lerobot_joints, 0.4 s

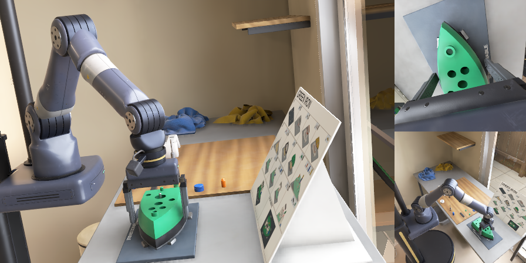R joints 50 55 64 0 62 40, 420 -429 849, 0 1 -100, -100 -1 0, 108. Torso joints 467. Base. Camera 591 -1496 1269, -6 97 -22, 99 3 -12
{"j1.pos": 50.0, "j2.pos": 54.5, "j3.pos": 63.8, "j4.pos": 0.0, "j5.pos": 62.1, "j6.pos": 39.7, "grip.pos": 98, "t1.pos": 467.3, "forward.pos": 0.0, "left.pos": 0.0, "turn_left.pos": 0.0}

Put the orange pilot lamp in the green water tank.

{"j1.pos": 47.2, "j2.pos": 49.3, "j3.pos": 65.3, "j4.pos": 0.2, "j5.pos": 65.4, "j6.pos": 42.4, "grip.pos": 62, "t1.pos": 467.3, "forward.pos": 0.0, "left.pos": 0.1, "turn_left.pos": 0.0}
